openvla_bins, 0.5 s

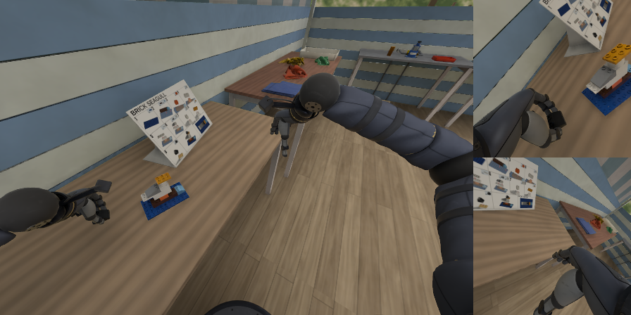R 137 -52 536, 0 74 67, -11 -67 74, 96, tips 15 -12 123, 21 106 124, 4 106 125, -13 107 122, -28 104 102. L -405 169 488, 0 74 67, 54 57 -63, 27, tips 15 -26 124, 24 -67 125, 6 -68 125, -10 -41 57, -21 -40 52. Base. Camera 562, 0 -74 -67

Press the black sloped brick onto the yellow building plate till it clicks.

128 128 128 128 128 128 255 128 128 128 128 128 128 128 128 128 128 128 128 128 128 128 182 65 144 129 121 120 32 128 128 128 128 128 128 128 128 128 128 128 128 128 127 127 128 128 128
